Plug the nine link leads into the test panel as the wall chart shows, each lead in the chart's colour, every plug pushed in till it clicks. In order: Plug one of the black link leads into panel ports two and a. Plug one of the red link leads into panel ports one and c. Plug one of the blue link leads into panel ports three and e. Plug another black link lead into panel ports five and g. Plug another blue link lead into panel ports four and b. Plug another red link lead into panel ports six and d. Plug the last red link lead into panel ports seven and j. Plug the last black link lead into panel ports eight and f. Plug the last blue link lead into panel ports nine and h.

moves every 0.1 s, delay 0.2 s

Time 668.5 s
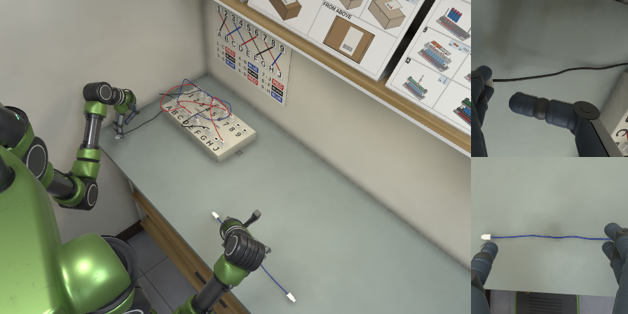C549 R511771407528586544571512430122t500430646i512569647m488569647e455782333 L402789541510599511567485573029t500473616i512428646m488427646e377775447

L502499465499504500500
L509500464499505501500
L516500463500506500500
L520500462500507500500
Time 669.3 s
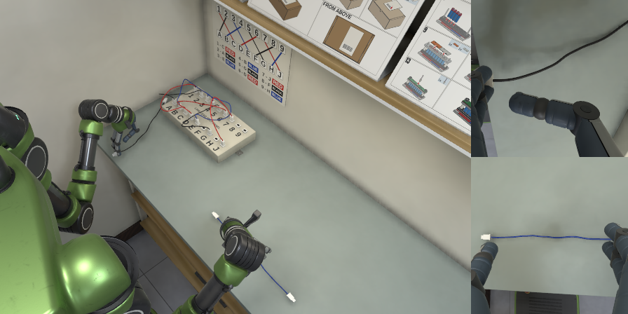C549 R512771407528586544571512430122t500430646i512569647m488569647e455782333 L407789518511599510575486564029t500473616i512428646m488427646e376781429

L529499468499510500500
L530500467499510500500
L532500466500511499500
L534499463500512499500
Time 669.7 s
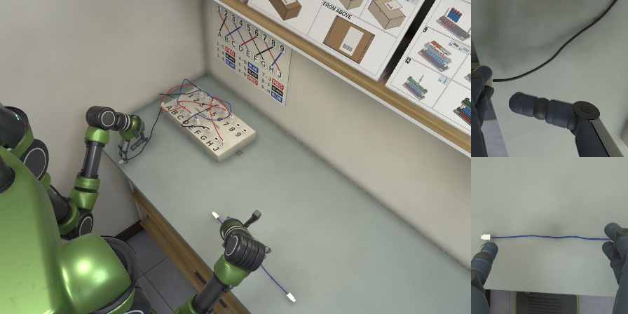C549 R512771407528586544571512430122t500430646i512569647m488569647e455782333 L417789507511599508581486556029t500473616i512428646m488427646e376782423

L537499461500513499500
L540498459500514500500
L543498459500514500500
L545498460500515500500
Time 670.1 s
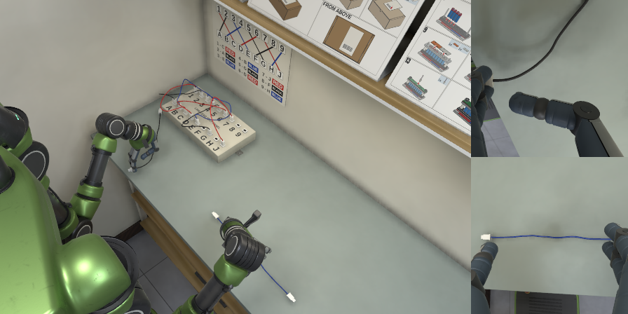C549 R512771407528586544571512430122t500430646i512569647m488569647e455782333 L428789496512599507588486545029t500473616i512428646m488427646e376782418

L546497461499515499500
L544497463499515499500
L536497470499512499500
L526497479500509499500
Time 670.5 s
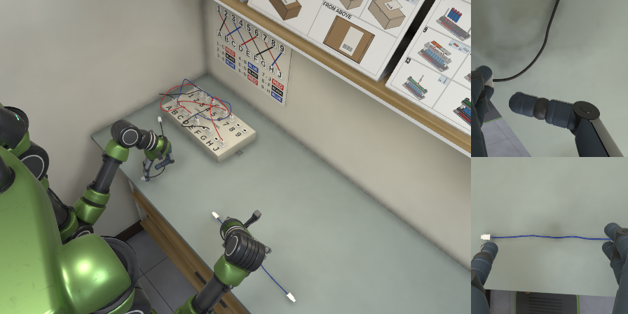C549 R512771407528586544571512430122t500430646i512569647m488569647e455782333 L443789483513599505594486530029t500473616i512428646m488427646e377782416

L515498488
hold
hold
hold
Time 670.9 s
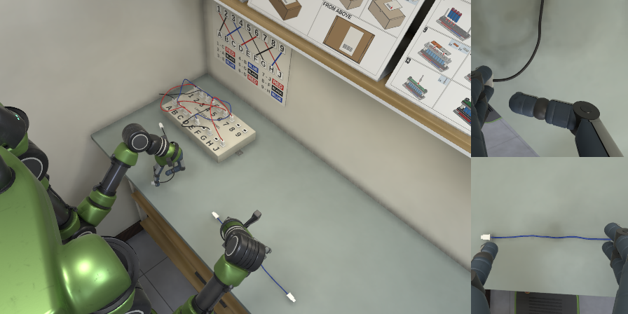C549 R512771407528586544571512430122t500430646i512569647m488569647e455782333 L452788476514599503597486520029t500473616i512428646m488427646e379782417

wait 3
L499500500
hold
L499500500
hold
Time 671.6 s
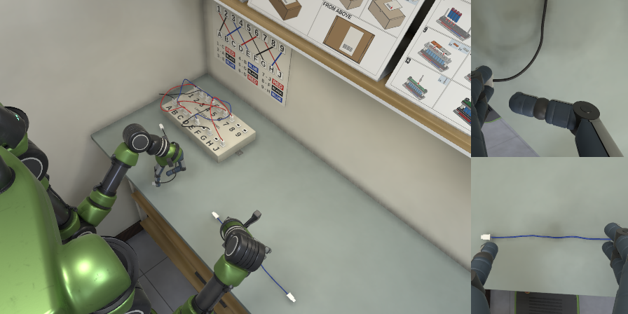C549 R512771407528586544571512430122t500430646i512569647m488569647e455782333 L452788476514599503597485520029t500473616i512428646m488427646e379782417

hold
L502486503503500498500
L505470507507500494500
L509450512512500491500
L511435514516500488500
L513426514518501487500
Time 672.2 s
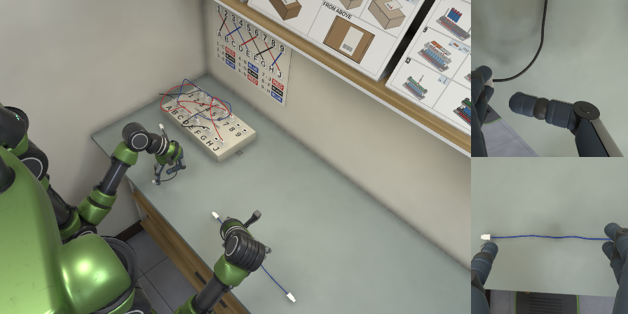C549 R512771407528586544571512430122t500430646i512569647m488569647e455782333 L453785477516599506597483520029t500473616i512428646m488427646e380782418

L515423513519502486500
L517422511519503487500
L519422509519503487500
L521422506518504488500
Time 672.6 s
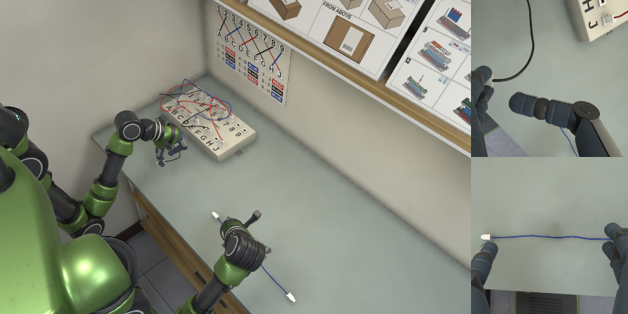C549 R512771407528586544571512430122t500430646i512569647m488569647e455782333 L457763482529593523593467514029t500473616i512428646m488427646e386781424

L524424503518504488500
L527425500518505489500
L531427496517507490500
L536429491516508491500
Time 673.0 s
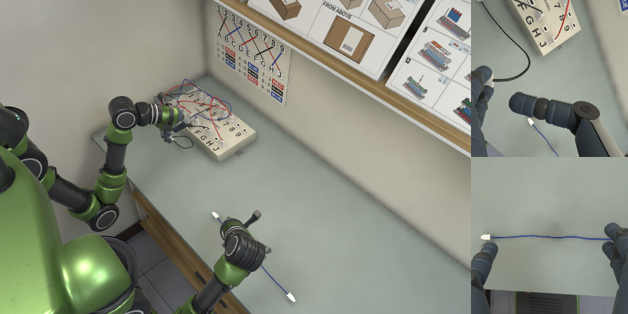C549 R512771407528586544571512430122t500430646i512569647m488569647e455782333 L465737486543581540588453502029t500473616i512428646m488427646e397776434

L540432486515509492500
L545437479514510494500
L549442474513511496500
L553450467511512498500
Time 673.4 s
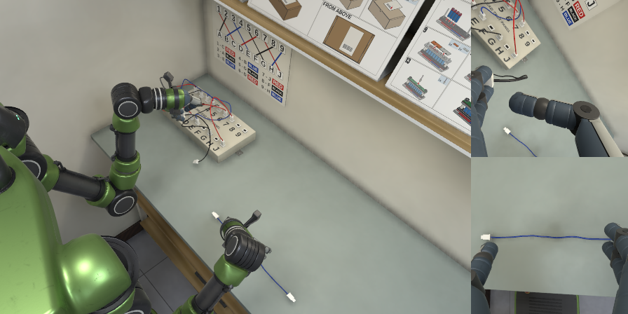C549 R512771407528586544571512430122t500430646i512569647m488569647e455782333 L476714484554568550582445486029t500473616i512428646m488427646e412768442

L556458461510513500500
L557468455508514502500
L558476450507514504500
L557486447506514507500
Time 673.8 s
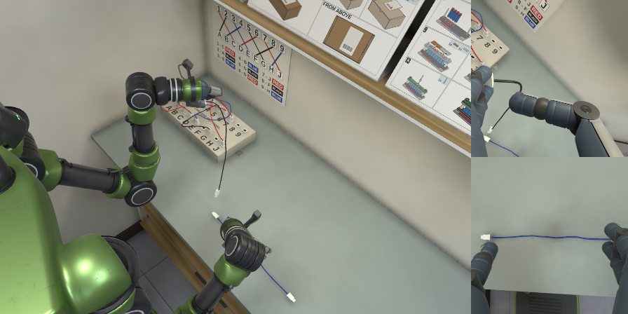C549 R512771407528586544571512430122t500430646i512569647m488569647e455782333 L494697475562560551578446468029t500473616i512428646m488427646e429757442

L556493444506514508500
L554501441506514510500
L552507439505514511500
L549513438505514512500
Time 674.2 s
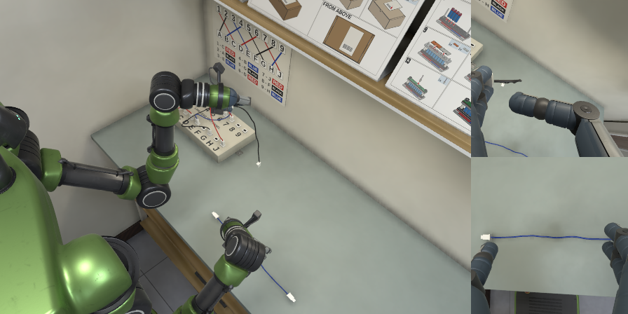C549 R512771407528586544571512430122t500430646i512569647m488569647e455782333 L513691459565560545575454452029t500473616i512428646m488427646e441748434

L547518437504514513500
L544523437504513514500
L541527436504513515500
L537531436504513516500
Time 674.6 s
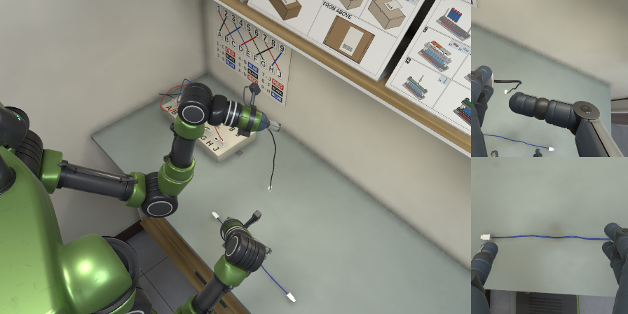C549 R512771407528586544571512430122t500430646i512569647m488569647e455782333 L530695439563567539572468439029t500473616i512428646m488427646e449742422

L534532438504513517500
L528530445503511515500
L521525456503508512500
L511516472502505508500
